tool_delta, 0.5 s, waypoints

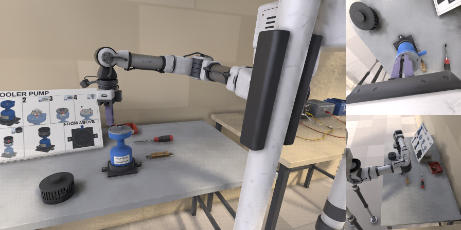R -221 239 647, 0 100 0, -10 0 100, 7. Base. Camera 441, 1 31 95, 100 -4 0

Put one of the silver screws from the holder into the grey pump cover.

R500500510500500489497 B500500500
